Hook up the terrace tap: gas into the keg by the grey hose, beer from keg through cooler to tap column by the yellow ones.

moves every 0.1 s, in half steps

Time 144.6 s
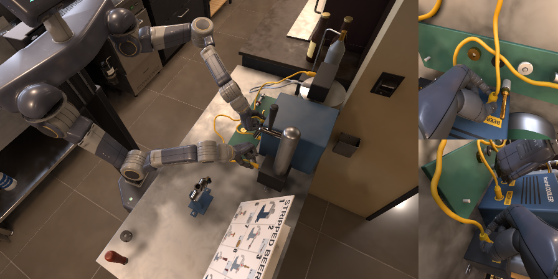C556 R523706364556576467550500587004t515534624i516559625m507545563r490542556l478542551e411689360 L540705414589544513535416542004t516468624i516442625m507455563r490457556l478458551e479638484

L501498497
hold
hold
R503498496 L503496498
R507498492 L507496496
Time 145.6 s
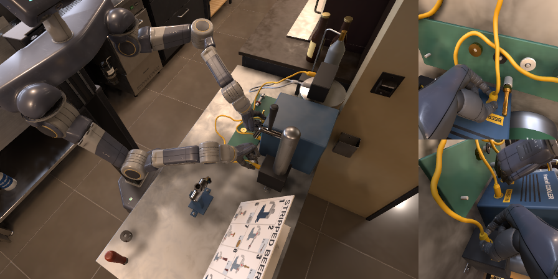C556 R524705363556577468550500587003t517534624i516559625m507545563r490542556l478542551e413687359 L541705412589545513536417542004t518467624i516442626m507455563r490457556l478458551e480638482

R496498500 L497500502
R496500500 L497500504
hold
hold
Rt502516495i503484494 Lt501483494i503517493
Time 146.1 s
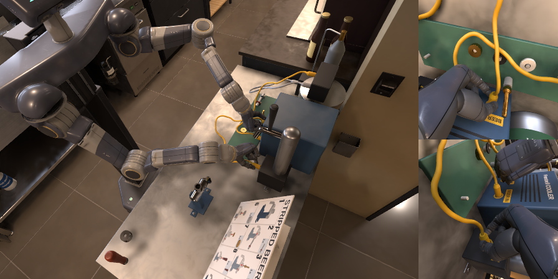C556 R524705363556576467550500587003t516534624i516560625m507545563r490542556l478542551e412688359 L541705412589544513536416542004t517468624i516442625m507455563r490457556l478458551e480638483

Rt501500500i500499500 Lt500501500i500501500
Rt500498500i500501500 Lt500502500i500499500
Rt500498500i499503500 Lt501503500i500498500
Rt500497500i500503500 Lt501503500i500497500
Rt500495500i499505500m500500502r500499502l500499501 Lt500507500i500492500m500500502r500501502l500501501
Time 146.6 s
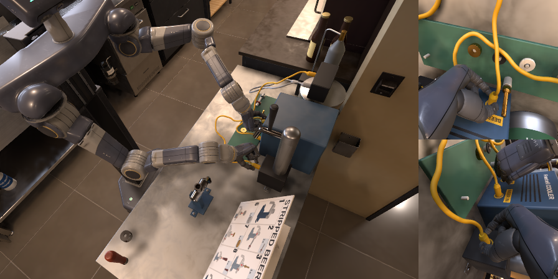C556 R524705363556576467550500587008t516531624i516562625m507545563r490542556l478542551e412688359 L541705413589544513535416542008t517471624i516439626m507455563r490457556l478458551e480638483

Rm500498506r501497503l500499504 Lt498514500i499482499m500503504r500503503l501502505
Rt499497500m500499506r500499506l500499503 Lt498514500i500482499m500501507r500502506l500501503
Rm500499508r500499504l501499506 Lt498510500i499488500l501502504
Rr500500503l501499504 Li500495500m499500506r500500503l501502503
Rm500500505r500500502l501499504 Lm499500505r500500502l501502503
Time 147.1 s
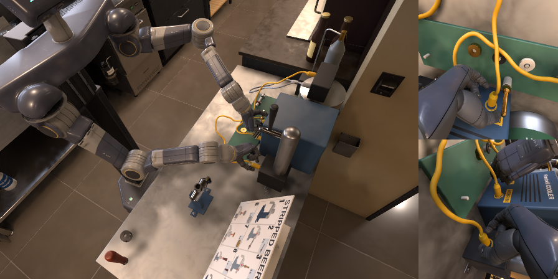C556 R524705363556576467550500587014t515526624i515567625m507544571r490540562l479540557e412688359 L541705413589544513535416542033t516486624i515420626m507457570r490460562l479461556e480638483

Rr500500502 Lr500500502l500500502
Rr500500502 Lm500499502r500500502l500500502
Rr500500502l500500501 Lr500500502
Rr500500502 L495498498r500500502
L492496498l500499501
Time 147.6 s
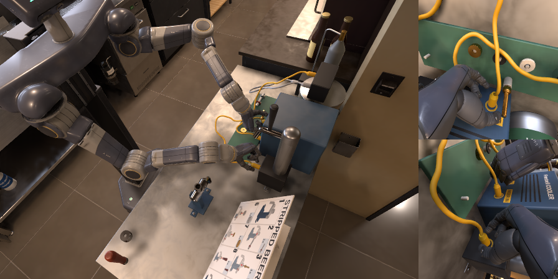C556 R524705363556576467550500587014t515526624i515567625m507544574r490540565l479539560e412688359 L541705413589544513535416542034t515487624i515419625m506456574r490460565l479462559e480638483

L485490497499498498500
L476484498498496497500e499490503
R495496503498500497500 L470478500497496495500e499486507
R491496505496500493500 L472474507497496495500e499482514
R482492508496502493500 L477474515498496497500
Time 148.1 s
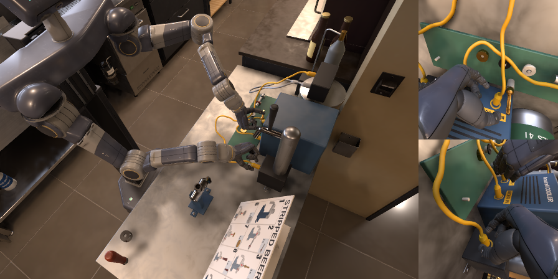C556 R523705363558574466550500586014t515526624i515567625m507544574r490540566l479539560e410689360 L535700413590541515531416545034t515487624i515419625m506456574r490460566l479461560e479635485

R468482509496502493500 L487476521498496497500
R461486504 L494484522498496497500
R463494491 L502494524498496497500
R472504486 L508500523
R483514491 L511504519
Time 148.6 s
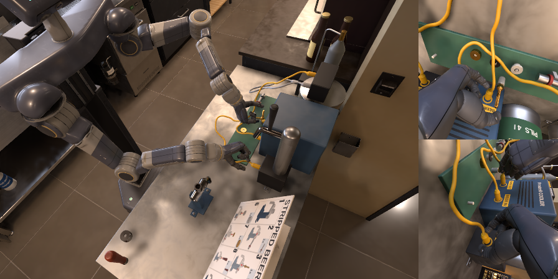C556 R515704362560572465551500586014t515526624i515567625m507544574r490540566l479539560e403694361 L535698420590539517528416547034t515487624i515419625m506456574r490460566l479461560e478633491

R493518495 L510504510
R500514496 L507502505
R504508495 L507500501
R506504494 L507498496
R512502489i500501500 L511498491i500501500
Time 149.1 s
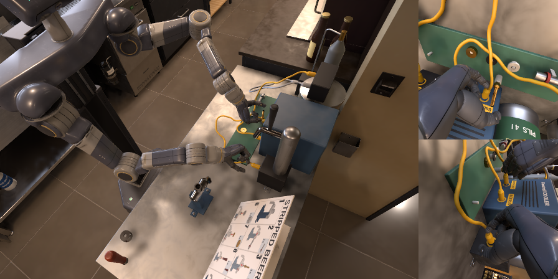C556 R515706362560572465550500586014t515526624i515566625m507544574r490540566l479539560e402694361 L538698420590539517528416547034t515487624i515419625m506456574r490460566l479461560e478634492

R517502481 L516498487
R520502478 L519498485
R523500476i498502500 L526496481
R527500474 L530498481
R531498474i497503501 L532500480i495501500
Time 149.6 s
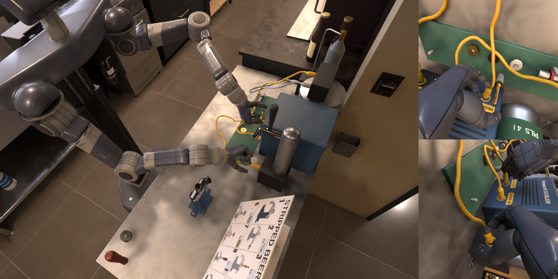C556 R517706361560573466549500587013t515526624i517565624m507544574r490540566l479539560e406692359 L539698419589541517530416546034t515487624i520419625m506456574r490460566l479461560e479635488

R530496472i497504501 L532500480
R527494471i496506502 L530498479i493501501
R523496471i496507502 L530496479i492501501
R519498473i495507502 L530492481
R520498470i495507501 L534490483i491500500
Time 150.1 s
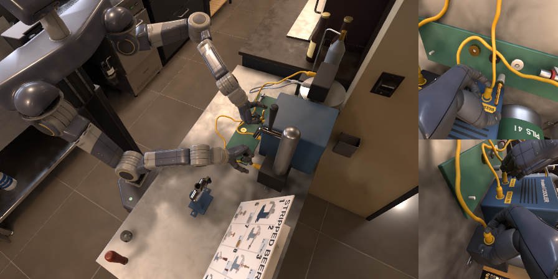C556 R518705360559573467548501588013t515526624i517565625m507544574r490540566l479539560e407691359 L538698418589543518531416545034t515487624i520419626m506456574r490460566l479461560e479635486

R519502469i495507501 L535492485i491501499
R519504469i494507501 L537496488i490503499
R523506471 L537498488
R525508475 L536502487i490505499
R528510475 L535504485i490506499
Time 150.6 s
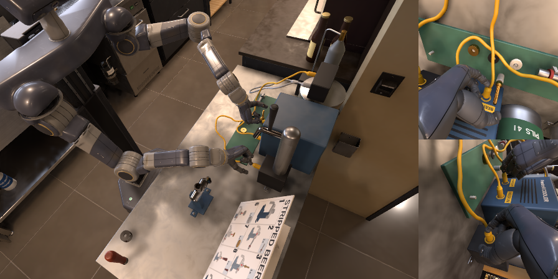C556 R517705360560573467548500588015t515526624i515568626m507544574r490540566l479539560e407691358 L539698419589543517532416545035t515487624i518417626m506456574r490460566l479461560e479635487

R529510477i495504500 L537504484
Li491506500
Li491505500
Ri495507501 Li491505500
Ri495508501 Li491504499
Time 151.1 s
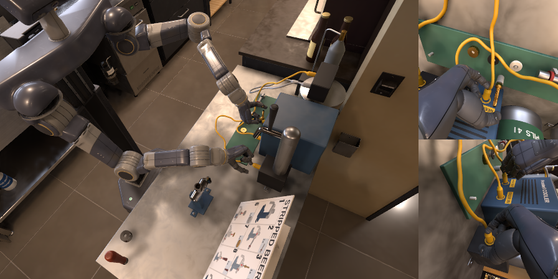C556 R518705360560573467548500588013t515526624i515565625m507544574r490540566l479539560e407691359 L538699419589543517532417544033t515487624i516420626m506456574r490460566l479461560e479635487

Ri495509501 L540494485i491504499
L536490487
L536488487e499490503
Ri495510501 L536492487
L521498497
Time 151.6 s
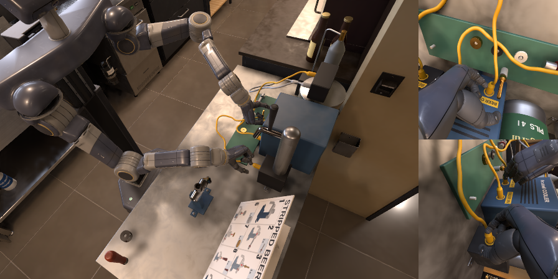C556 R518705360560573468548500588013t515526624i515565624m507544574r490540566l479539560e406690359 L542696416590541515530417546035t515487624i512416626m506456574r490460566l479461560e479634486

Ri495511502 L514498504i495508499
L512498505i496509499
Ri495511502 L510502501i497511499
L509504500i497512499
Ri494512502 L510508501i498513499
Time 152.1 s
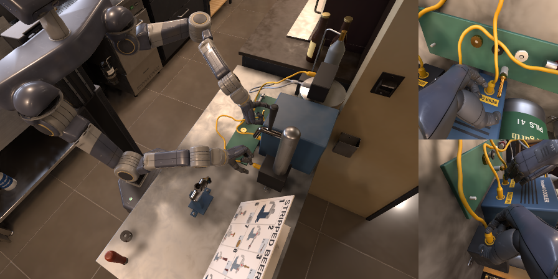C556 R518705360560573468548500588013t515526624i515565624m507544574r490540566l479539560e406690359 L542696416590540516528417547035t515487624i512416626m506456574r490460566l479461560e479634486

Ri494513502 L511510503
L514508508i499512498
Li499512498
Ri495513502 L515504510
L512504509i500513499
Ri495514502 L512502509503498498500
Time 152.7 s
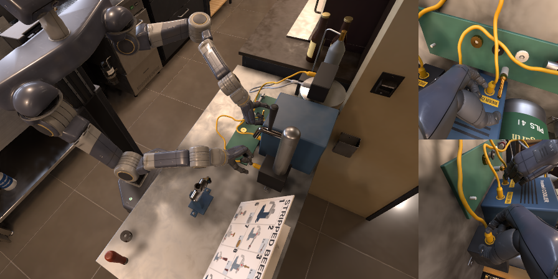C556 R518705360560573468547500588014t515526624i515566625m507544574r490540566l479539560e406690359 L542696416591540515528417548035t515487624i513417625m506456574r490460566l479461560e479634486

Li501514499
hold
Ri494515501 Li502515498
R519506480 L509502504t500492500i502504500
R509504491i494515501 L501500497t500489500i502501500
R497502504 L495498491t500489500
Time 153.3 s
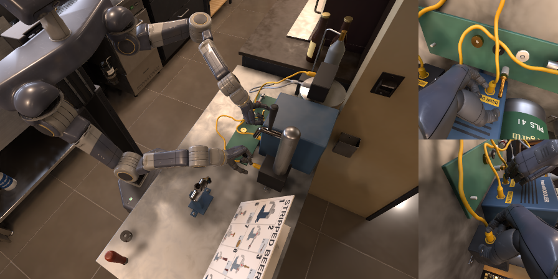C556 R517705360560572466549500587015t515526624i514569626m507544574r490540566l479539560e405691359 L542696415591539516528416547027t515479624i514418625m506456574r490460566l479461560e479634486

R488500511 L490498487503500501500t500499499i502506500
R485492515 L487502484t501491497i502518498m500500498r500500498l500500498
R485480515i496510500 L485508485501502502500t502479493i503529494m500500497r500500497
R493468516i496508499 L489516488502504503500t500499501i500503501m500500501r500500501l500501500
R502462512i499499499 L492520490502504503500t499504502i499498502m500500502l500500501
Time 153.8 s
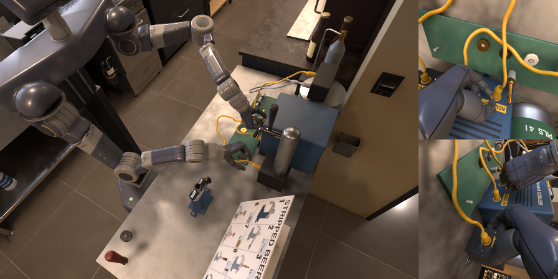C556 R515701363560572465551500586021t515526624i513580627m507544574r490540566l479539560e403693360 L540699411590541515531416545005t516467622i516436624m506456573r490460565l478461559e480635483

R517472509i501490499 L498522492502504503500t499502502i499500501m500500501r500500501
R534490508i502489499 L503520496504504503500t499504501i499500500m500500501r500500501
R539508504 L505516502502504503500t501491498i501509498m500500499r500500499l501500499
R534522495i501496499 L504514507502504503500t500504501i500496501m500500501r500500501l501500500
R523528492 L504510511e503500496
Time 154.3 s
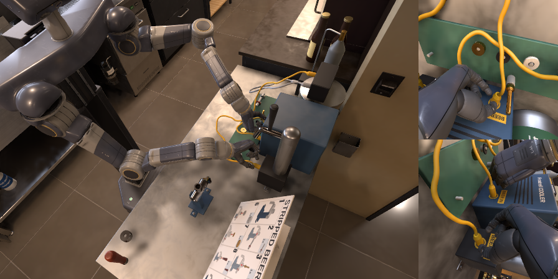C556 R524702363559572464551501586015t515526624i515568625m507544574r490540566l479539560e410688360 L541704411589544513535416542007t516469623i516436624m506457574r490460566l479461559e480638482

R510528494 L504506511501500502500l500500501
R503520496 L503502505
L501498502
hold
hold
Rt500503500i500496500 Lt500495500i500503500
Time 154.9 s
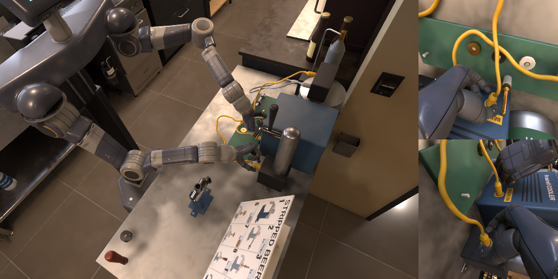C556 R525706362560572465551500586014t515526624i515568625m507544574r490540566l479539560e410689360 L542705413589544513535416542014t515473624i516433625m506456575r490460567l479461560e480637482

L498498501
Rt500504500i500496500 Lt500495500i500504500
Rt500503500i500496500 L498498501t500496500i500504500
R497498502t500503500i500496500 Lt500501500i500504500
Rt500503500i501496500 L497498502i500504500
